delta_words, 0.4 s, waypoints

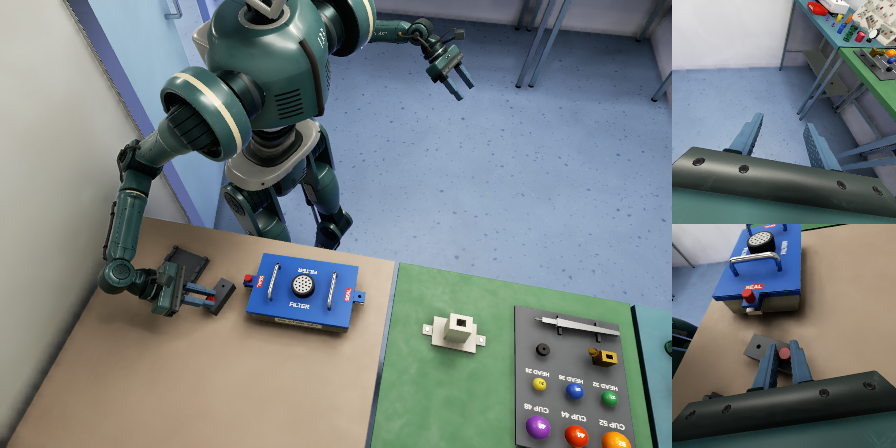R -330 940 412, 76 65 4, 5 0 -100, 17. L 352 836 1011, 65 57 -50, -61 -1 -79, 57. Base. Camera 1840, -2 83 55, 100 3 0

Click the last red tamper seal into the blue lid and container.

R up 4 tipaway 0 close 17 B500500500
